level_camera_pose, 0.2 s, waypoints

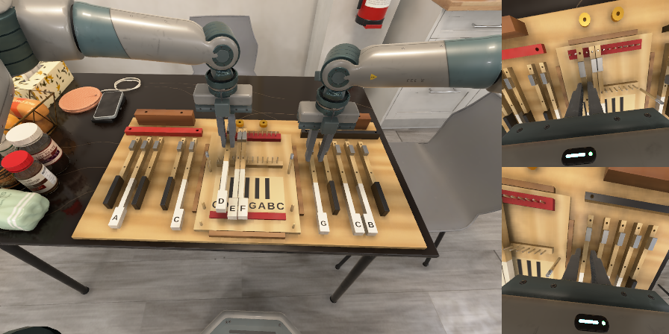R 177 504 443, 0 100 -1, 100 0 -3, 23. L -63 475 470, 0 100 -1, 100 0 -3, 11. Base. Head 2 51. Camera 564, 0 78 62, 100 0 0
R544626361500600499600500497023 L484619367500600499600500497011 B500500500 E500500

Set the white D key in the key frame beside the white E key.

R544630361500600499600500497023 L484621367499600499600501497000
